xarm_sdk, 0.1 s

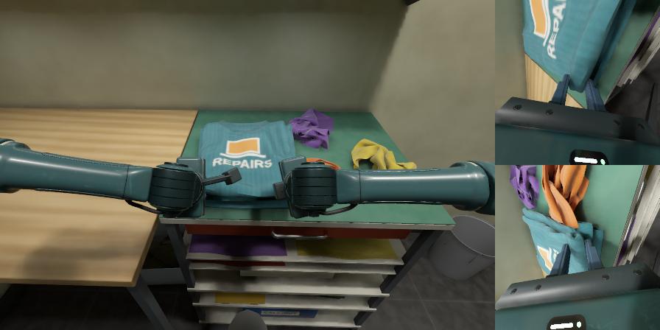R 514 -97 867, 70 0 -71, -69 -22 -69, 29. L 512 108 869, 71 -1 -71, -71 -1 -71, 30. Base. Head 0 40. Camera 115 0 1268, 77 0 -64, 0 -100 0
right.set_servo_cartesian([514.0, -97.0, 867.3, -135.9, -8.9, -81.3])
right.set_gripper_position(225)
left.set_servo_cartesian([512.1, 107.6, 869.1, -134.9, -0.5, -90.1])
left.set_gripper_position(234)
base.move(0.0, 0.0, 0.0)
head.move(0.0, 40.0)

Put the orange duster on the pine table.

right.set_servo_cartesian([491.3, -97.3, 876.7, -135.8, -8.9, -81.3])
left.set_servo_cartesian([489.4, 107.7, 878.2, -134.8, -0.5, -90.0])
left.set_gripper_position(253)
base.move(0.0, -0.1, 0.0)
head.move(0.0, 39.9)
